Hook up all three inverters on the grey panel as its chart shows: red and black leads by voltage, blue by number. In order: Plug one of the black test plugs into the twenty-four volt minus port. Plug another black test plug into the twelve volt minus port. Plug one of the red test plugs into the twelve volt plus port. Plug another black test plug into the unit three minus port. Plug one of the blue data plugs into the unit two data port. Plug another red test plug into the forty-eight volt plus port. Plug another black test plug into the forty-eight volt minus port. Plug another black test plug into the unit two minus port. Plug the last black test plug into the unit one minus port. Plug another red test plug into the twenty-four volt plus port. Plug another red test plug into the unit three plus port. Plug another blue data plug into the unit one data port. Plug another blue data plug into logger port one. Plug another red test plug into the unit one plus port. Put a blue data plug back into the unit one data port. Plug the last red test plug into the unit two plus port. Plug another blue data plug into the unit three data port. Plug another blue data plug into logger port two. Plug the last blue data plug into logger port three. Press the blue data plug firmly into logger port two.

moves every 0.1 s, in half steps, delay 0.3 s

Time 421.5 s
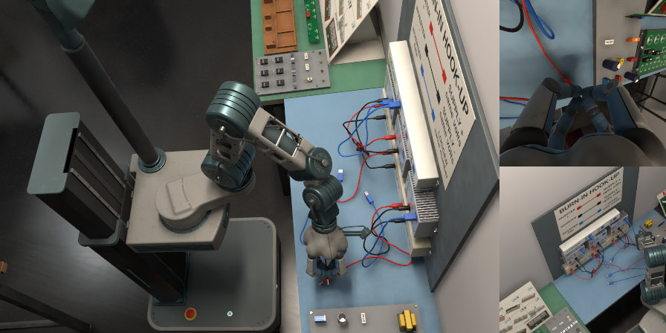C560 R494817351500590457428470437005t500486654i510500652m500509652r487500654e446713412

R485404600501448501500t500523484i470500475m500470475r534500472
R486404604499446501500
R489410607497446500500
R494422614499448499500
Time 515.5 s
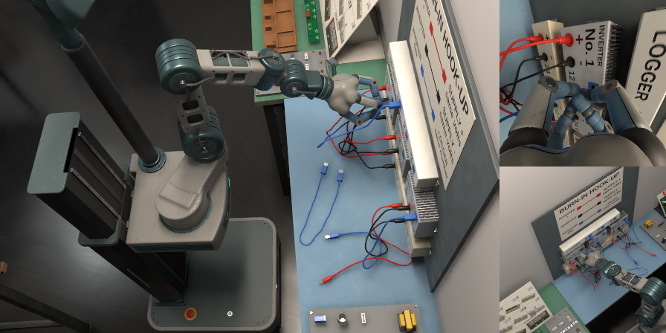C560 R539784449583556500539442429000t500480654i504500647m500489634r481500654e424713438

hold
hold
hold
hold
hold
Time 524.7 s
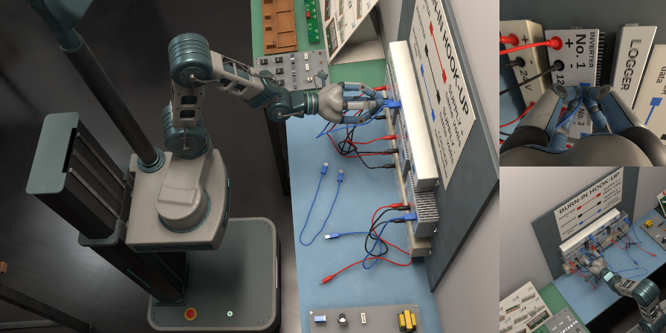C560 R538783451598517504515430430002t500491658i509500659m500512657r487500659e430716444

Rt500532475
hold
R517506496
R511508497i456500460
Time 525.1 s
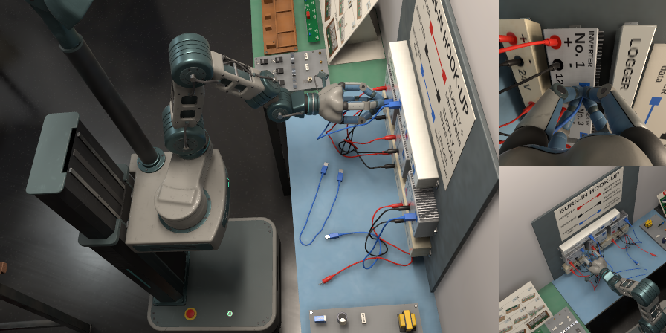C560 R538783450599517503514430430000t500491658i508500658m500511657r488500658e430716444

R506506497t500531477i457500461m500459464r543500462
R503506497t500520485i470500475m500471477r532500475
R500506497t500500496i496500493m500494494r507500493
R497506497t500486499i514500499m500511500r490500499
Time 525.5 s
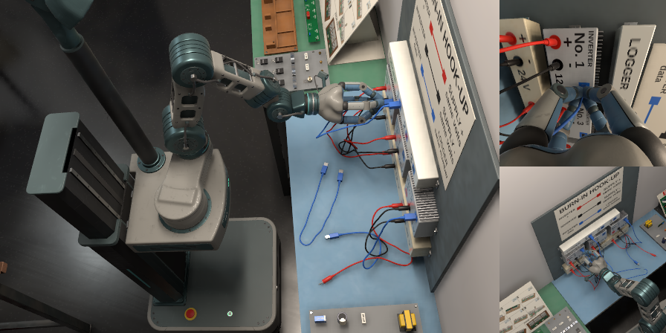C560 R538783450599516503514430430000t500492658i507500658m500511657r488500658e430716444

R490502496500502506500t500491501i510500501m500506501r495500500
R480490498499500518500t500483502i520500502m500517502r485500501
R477478501498500528500t500491501i512500501m500511501r490500501
R479476502498500526500m500508501
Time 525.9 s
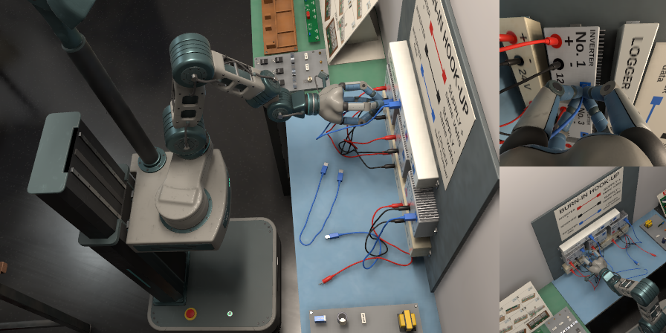C560 R538784450598518502514430430014t500483656i515500656m500516656r484500656e429716444

R478478504501500517500t500499500i502500500m500502500
R468474506501502517500
R452462502501504525500
R435450497502510540500
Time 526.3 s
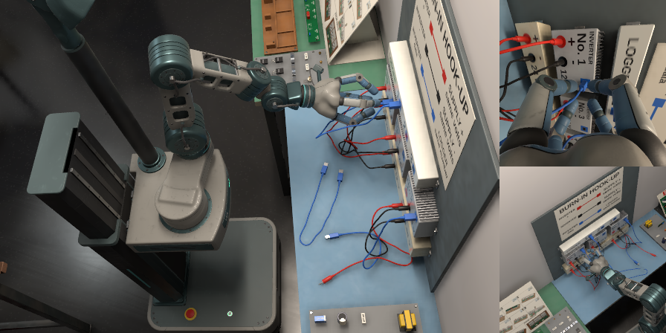C560 R533780450594533502526433430033t500474657i527500657m500526657r474500657e416713442

R423448487505518551500
R419456467513530557500
R422472446517542562500
R434492421524556560500
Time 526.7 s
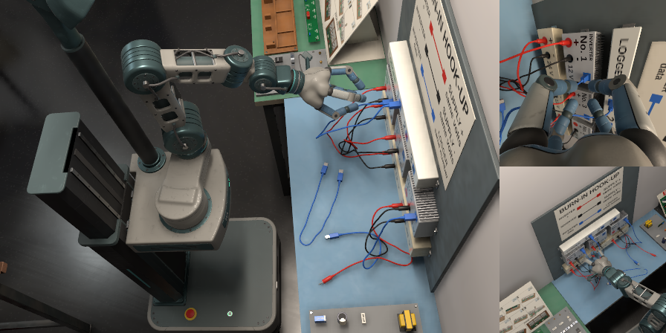C560 R520771450583556497537443427033t500474657i526500657m500526657r474500657e399713439

R445508403525568555500
R452522389522578547500
R458534383520584540500
R465546378518588530500
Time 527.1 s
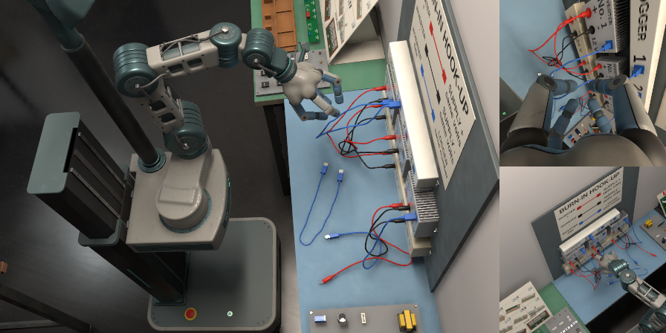C560 R504769435550585485524469408033t500474657i526500657m500526657r474500657e401713439

R473556372515590522500
R478568369512590514500
R481576372510590509500
R483580376509590505500
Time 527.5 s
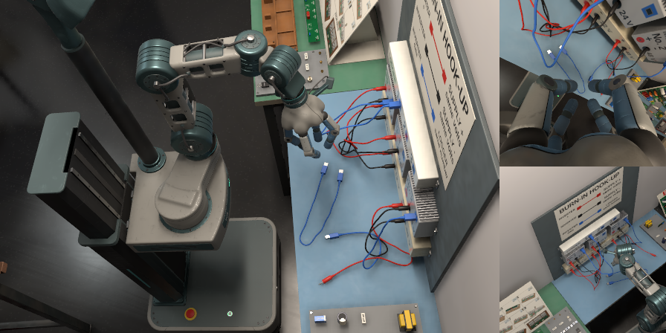C560 R495778410517596478471483406033t500474657i526500657m500526657r474500657e416713438

R487580380504590504500e590514455
R492584390500590506500
R498588398496588507500
R507594406490586508500
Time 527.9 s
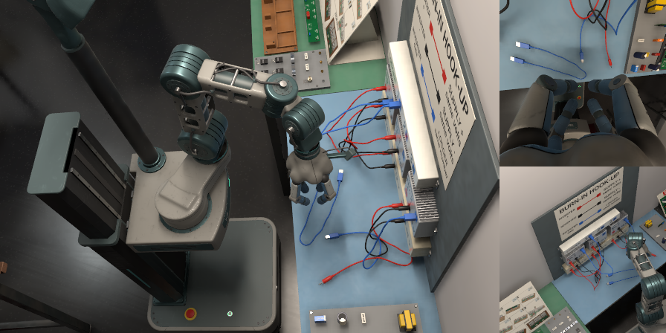C560 R491794384497598480420486442033t500474657i526500657m500526657r474500657e433714431

R512594416488582510500
R512584433485572511500
R513572444486560509500
R511552461489542506500
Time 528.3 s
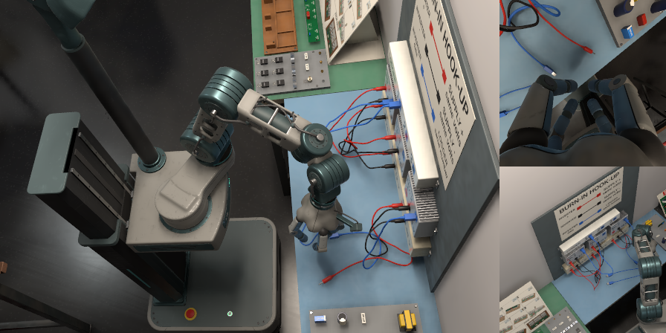C560 R491813365478596483402478501033t500474657i526500657m500526657r474500657e455722415

R506532476492526503500
R502514489494512500500
R503504497497504500500
hold
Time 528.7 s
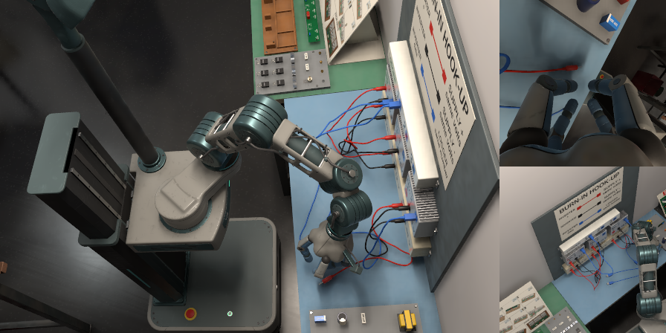C560 R493825356467593485410474535033t500474657i526500657m500526657r474500657e469731406

hold
hold
R499502499500498500500
R505518488497494506500
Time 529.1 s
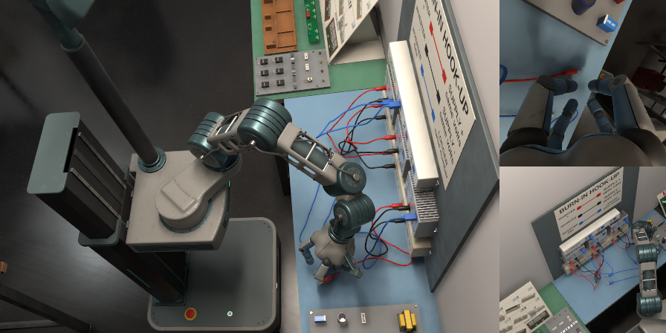C560 R493825355467593485411474537033t500474657i526500657m500526657r474500657e469731405

R513534480495490512500
R519548474492488515500
R516552474494490513500
R509546484495494509500
R504534493497496503500
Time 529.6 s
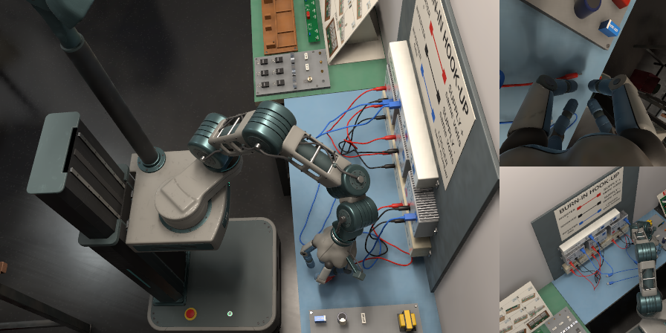C560 R494829353464592482411471534033t500474657i526500657m500526657r474500657e473734404

R499516501
R497512503t500501501i497500500m500497500r501500501
Rt500508497i484500493m500484493r513500495
Rt500518491i468500482m500468482r528500484
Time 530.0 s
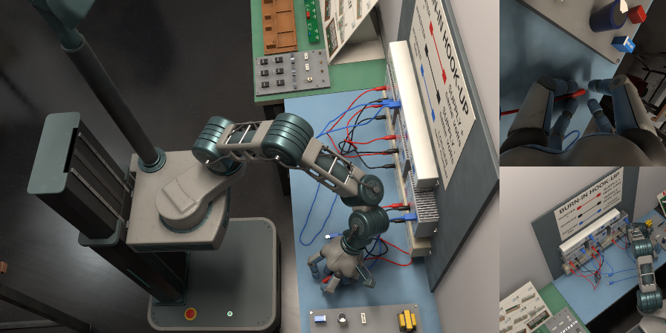C560 R497837349459588477411467531030t500476656i526500657m500526657r476500656e481741401

Rt500523486i462500474m500462474r535500476
Rt500515492i480500487m500480487r524500485
Ri484500490m500484490
Rt500518490i479500486m500479486r527500482
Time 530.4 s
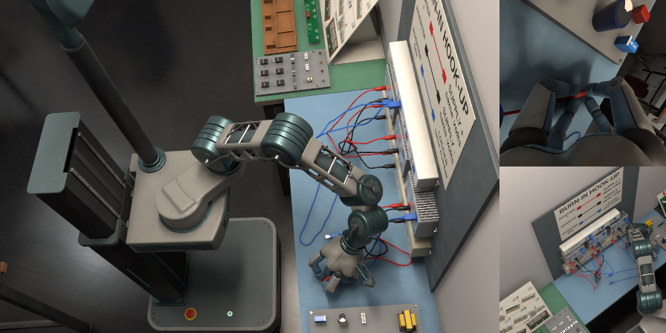C560 R497838349460588477411467531010t500483654i513500652m500512652r483500654e481741401

R499502499t500522487i474500480m500474480r533500476
R499504499t500520488i476500482m500476482r531500478
Rt500515492i482500488m500483488r524500485
Rt500517490i479500484m500479484r528500481
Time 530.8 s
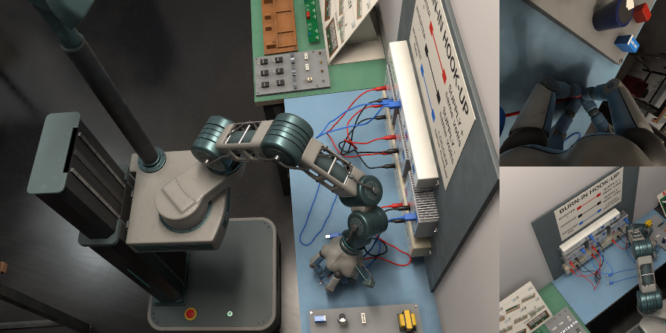C560 R496839349459588477411467531005t500484653i509500650m500508650r485500653e481741401

Rt500520488i475500481m500475481r532500477
R500500500t500522486i473500478m500474478r533500474
R500498500r533500475
R500494500i474500479
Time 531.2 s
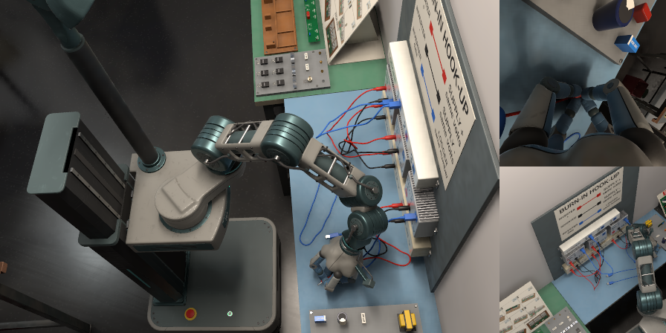C560 R496839349459588477411467531005t500484653i509500650m500508650r485500653e481741401

R499486499t500517490i479500485m500480485r527500481
R499476499t500512494i486500491m500486491r520500488
R500466500t500507497i494500496m500494496r513499493
R500464500t500507497i494500497m500495497r512499494
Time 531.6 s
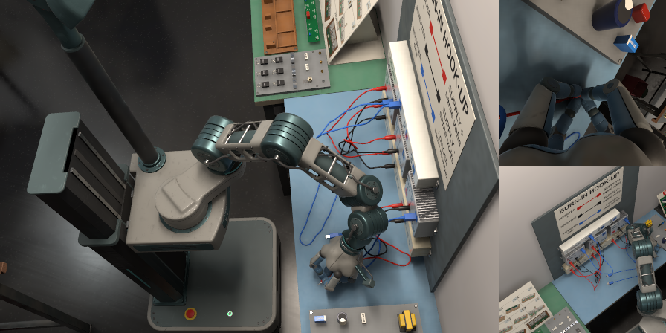C560 R496837349459588477411467531005t500484653i509500650m500508650r485500653e480740401

R500470500r512499494
R500482500
hold
hold
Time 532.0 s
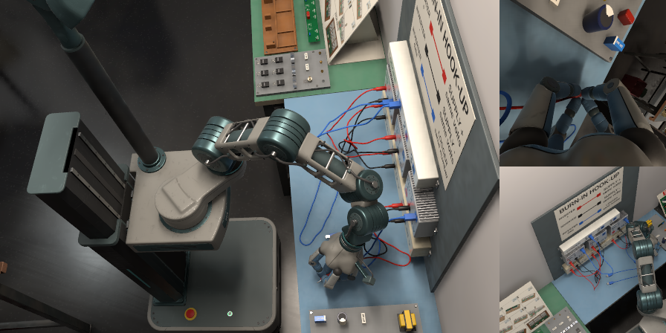C560 R496831349459588477411467531008t500483654i510500651m500510651r484500654e479737402

hold
R499492504503488497500
R498482509507470495500m500493496r513499493
R496464516510446492500
R495452523511426491500t500511495i489500493m500489493r518499490
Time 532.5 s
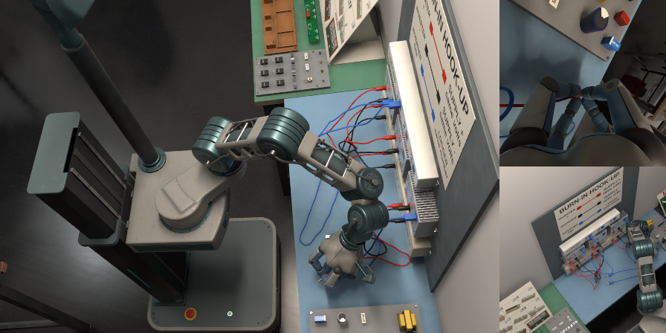C560 R496830349460588477410467530008t500483654i510500651m500510651r484500654e478736403

R496446531511414491500t500514493i484500490m500485490r522499487
R502446537508406491500t500517490i481500486m500481486r525499483
R508450542505404494500t500519488i478500483m500478483r529499479
R512454549504404496500t500521486i475500480m500475480r532499476
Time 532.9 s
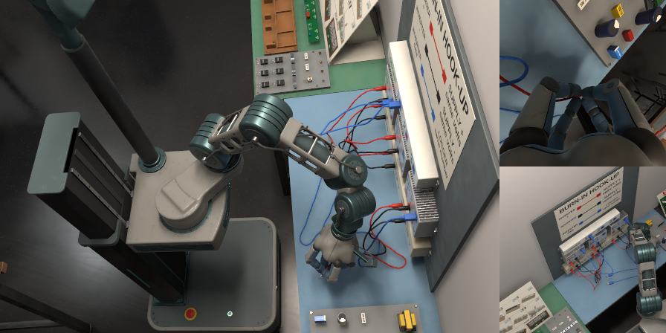C560 R496822353476592469405471487007t500483654i510500651m500509651r484500654e463725412

R515458555500404497500t500522485i473500478m500473478r533499474
R518460557496402496500t500522486r533499475
R525460558493404493500m500474479r533499475
R535462556491406489500r533499475
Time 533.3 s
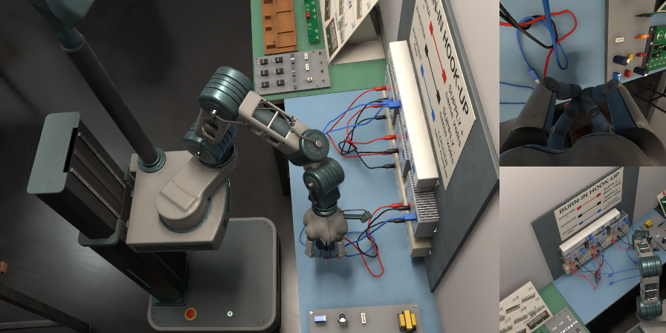C560 R499812362504594465435476428005t500484654i509500650m500508650r485500653e444716422

R549464556489408482500r533499475
R560466552488412475500r533499475
R567470551484420470500r533499475
R573474548486430462500r533499475
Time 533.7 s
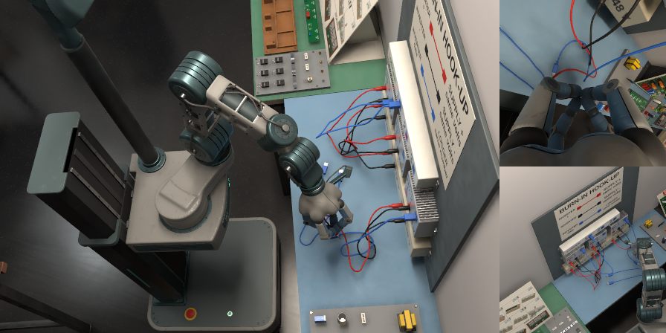C560 R506804375532590472494472404005t500484653i509500650m500508650r485500653e430713430

R581480539491450457500r533499475e516508477
R585488526495470455500r533499475
R579498518495480461500r533499475
R568504508491484468500r533499475
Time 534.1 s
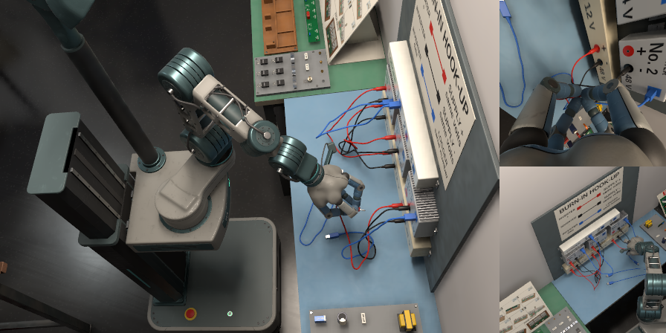C560 R521797386563577488536458417005t500484653i509500650m500508650r485500653e430713429

R548506503490488478500r533498475
R528506502492492488500r533498475
R514504499495496493500t500519488i476500482m500476482r530498478
Rt500514492i483500488m500483488r524498484
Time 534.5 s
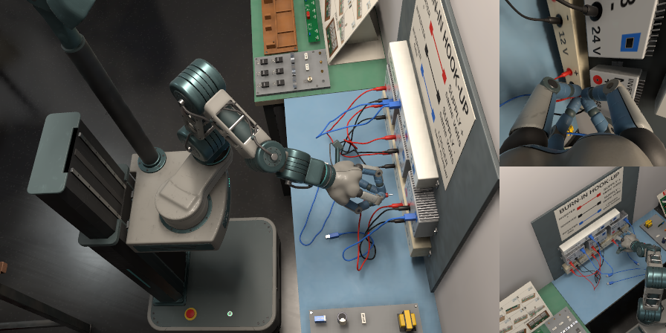C560 R537796390581558496536444425005t500484654i509500650m500508650r485500653e437716421

Rt500509495i490500493m500490493r516498490
Rt500506497i494500497m500495497r511498494
Rr511498494
Rr512498494
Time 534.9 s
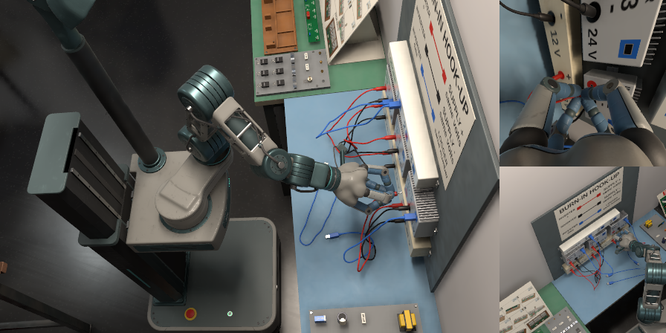C560 R539797390584554496535440428006t500484654i509500651m500508650r485500653e439716420

Rt500508496m500493496r512498493
Rr512497493
Rr512497493
Rr512497493
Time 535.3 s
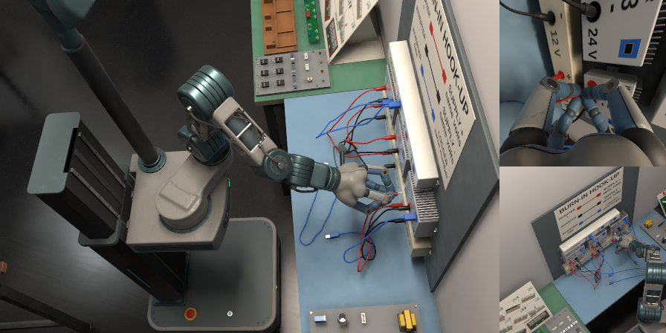C560 R539797390584554496535441428008t500483654i510500652m500510651r484500654e439716420

Rr512497493
Rr512497493
R503502500500498506500r512497493
R508504500501494511500r512497493
R513504501499494513500r512497493
R513500501499496510500t501508496r512497493
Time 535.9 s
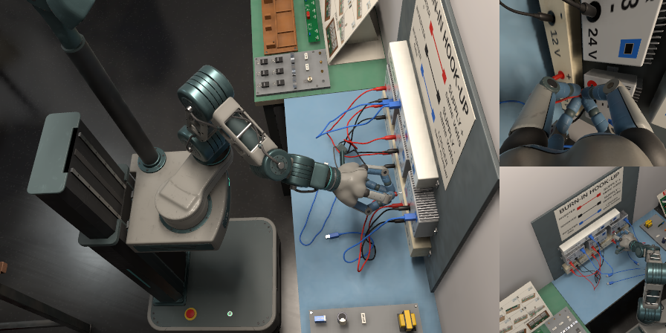C560 R539797390584554496535441428008t500483654i510500652m500510651r484500654e439716420

R510498501500498506500t501508496r512497493
R508500500t501508496r512497493
R507498498500500506500t501508496r512496493
R506494500501500514500t501508496r512496493
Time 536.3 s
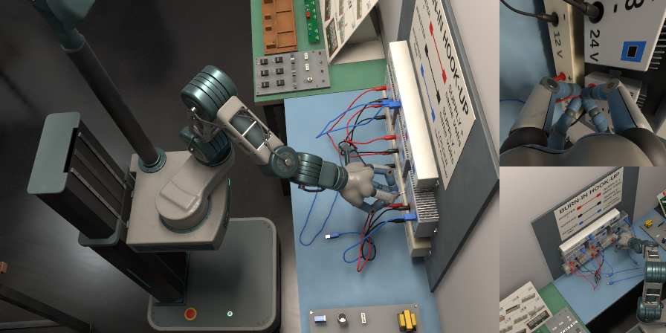C560 R542798390579561499543444429008t500483654i510500652m500510651r484500654e441717419

R506490500500500521500t501508496r512496493
R506490500501500525500t501508496r512496493
R506488500500500521500t501511494i489500492m500489493r516496490
R506486500t501514492i484500489m500485490r521496487
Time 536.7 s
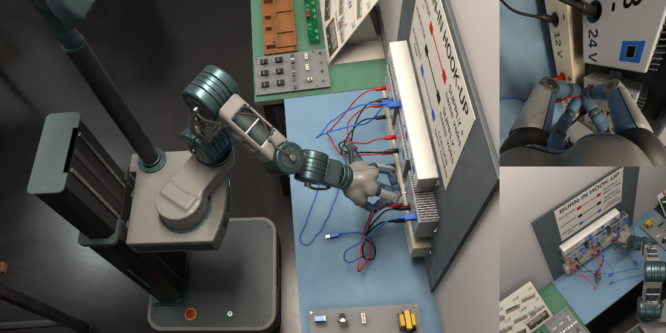C560 R543797390573568499548448429008t500483654i510500652m500510651r484500654e442716420

R506488500t501517490i481500486m500481486r524496484
Rt501519489i478500484m500478484r528496481
R504500498t500521486i475500480m500475480r532500476
Rt500522485i473500478m500474478r533500474
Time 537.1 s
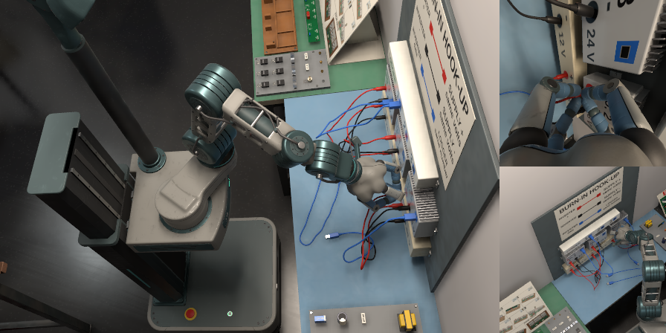C560 R543795390566575499552453429006t500483654i509500651m500509651r485500653e443716420

R506502500t500521487m500473478
R506500503
hold
R509498502
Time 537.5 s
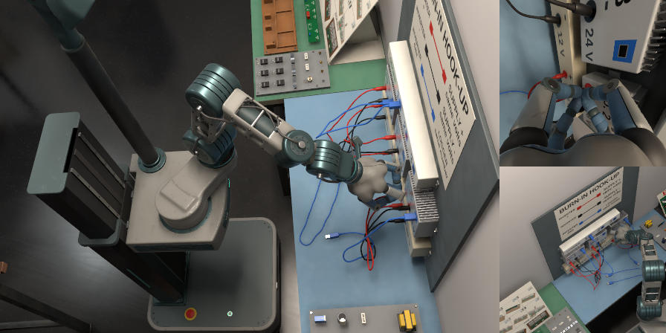C560 R543795390566575499552453429003t500486653i509500650m500508650r488500652e444716420

R510498501
hold
R510500501
hold
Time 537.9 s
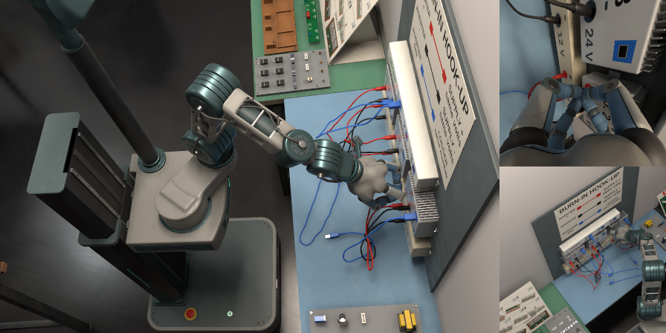C560 R544795390566575499552453429003t500485653i509500650m500508650r488500652e444716420

hold
hold
hold
R506498503
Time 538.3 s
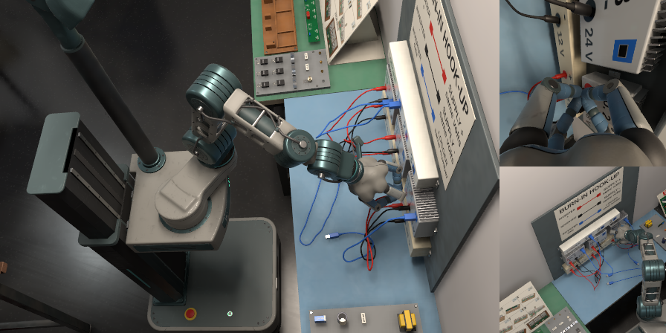C560 R544795389566575499553453429003t500485653i509500650m500508650r488500652e444716420

R503496503
R503496503
R503494503
R504494501
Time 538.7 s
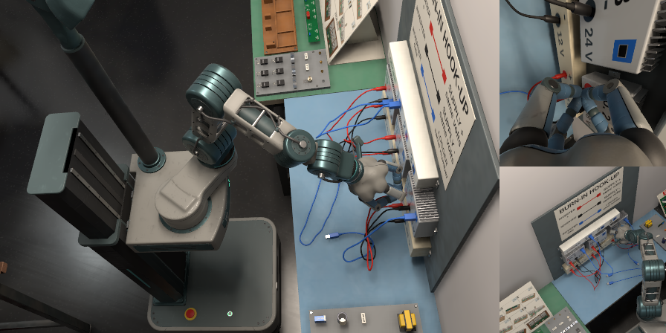C560 R544795390566575499552453429004t500485653i509500650m500508650r488500652e444716420

hold
R507496501
hold
R509496502
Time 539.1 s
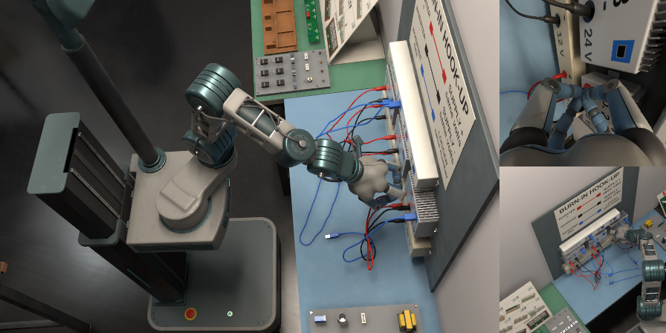C560 R544794390566575499553453429004t500485653i509500650m500508650r488500652e444716420

hold
hold
hold
hold
R506498500
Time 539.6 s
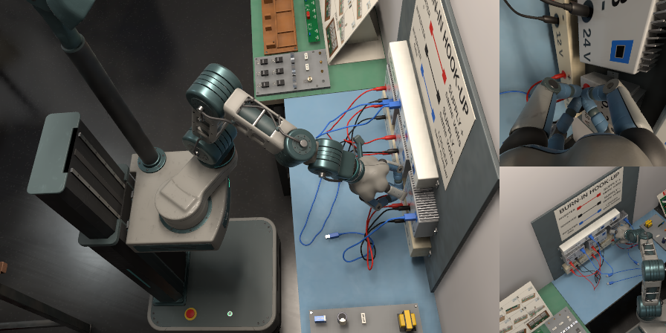C560 R544794390566575499552453429004t500485653i509500650m500508650r488500652e444716420

R507498501
R509498502
R509496502i473500479m500474479r531500476
Rt500515491i481500487m500482488r523500485
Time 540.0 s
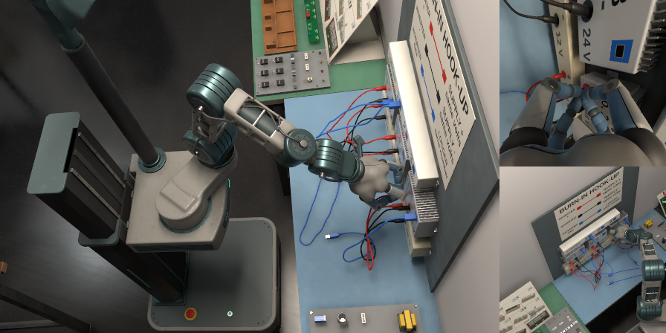C560 R544794390566575499553453429004t500485654i509500650m500508650r488500652e444716420

Rt500502499i499500500m500500501r505500498
R506498503t500493504i513500507m500513507r491500505
R503502503500498494500t500491504i514500506m500515506r488500505
R490510502500498479500t500490504m500512505r487500505
R479514500502496459500t500493502i509500503r489500504
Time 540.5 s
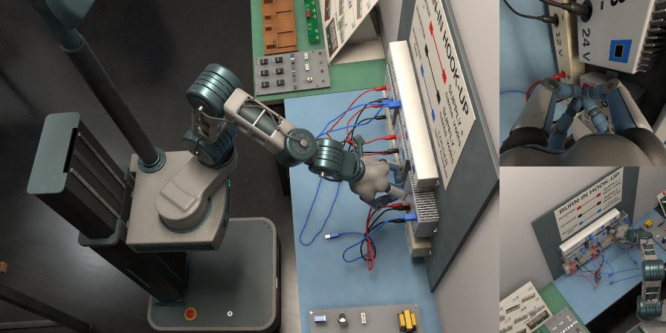C560 R545794390566575499552453429006t500485654i510500652m500510652r487500653e444716420

R470520503503494440500t500499500m500505502r495500502
R468524503502494429500i502500501m500502501r501500500e508536426
R472522498501498431500
R476518494502502442500t500501500
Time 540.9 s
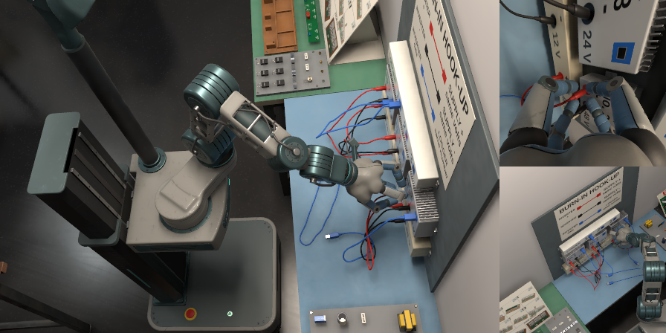C560 R543795390580560501544444430029t500474658i523500657m500523657r474500658e442717417

R487512491501502463500t500501500
Rt500505500i495500500m500494500r506500500
R501500501t500505500
R503500500t500505500i495500500m500494500r506500500
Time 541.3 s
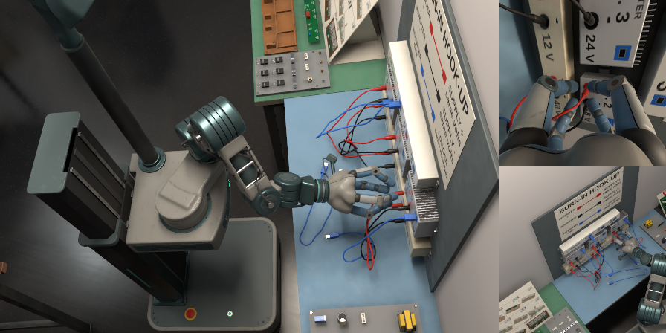C560 R538799390598522503517431430029t500476658i524500658m500524658r476500658e446731399

R503498500t500505500i495500500m500494500r506500500
R503498500t500505500i495500500m500494500r506500500
Rt500505500i495500500m500494500r506500500
Rt500505500i494500500m500494500r506500500
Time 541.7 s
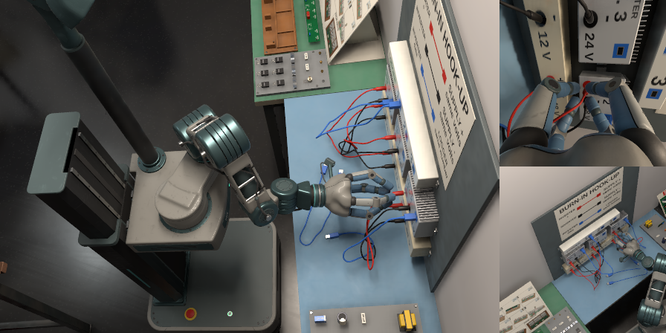C560 R538799390598518503515430430019t500481658i520500658m500519658r481500658e446732398

R501498501t500505500i494500500m500494499r506500499
R503498500t500505500i494500500m500499499r507500499
R503498500t500506500i494500500r507500499
R503498500t500507496i490500494m500489494r511500494
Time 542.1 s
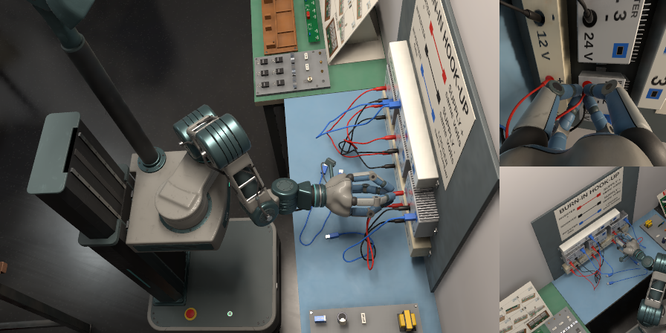C560 R538798390598518503515430430006t500487658i513500658m500513659r488500658e446732398

R510500501t500519488i472500481m500470482r529500481
R518500501t500529478i458500464m500456466r543500463
R521500500t500532476i455500460m500454461r546500459
R523502502m500455461
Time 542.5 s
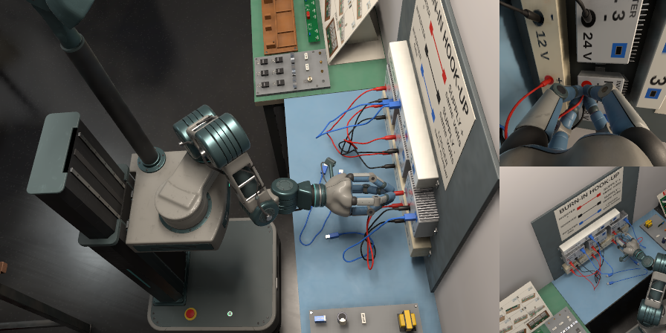C560 R538798390598518503515430430002t500490659i511500659m500512658r490500659e446731398

R524504503
R519502503
Rr544500459
hold
